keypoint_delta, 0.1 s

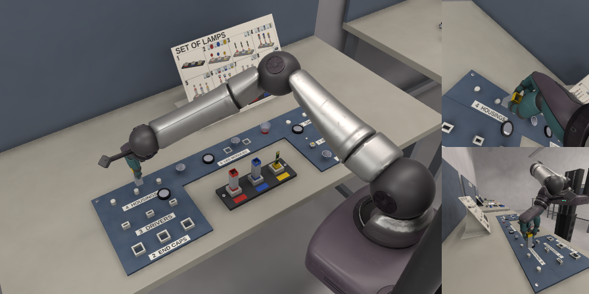R -276 868 785, 0 100 0, -53 0 85, 6, tips 15 32 124, 15 61 125, 7 44 66, -10 40 58, -21 40 53. Camera 962, -2 70 71, 100 3 0

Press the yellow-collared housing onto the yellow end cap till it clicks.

R556458510497500504503500495t503527489i505473488m500500497r500501498l500501498
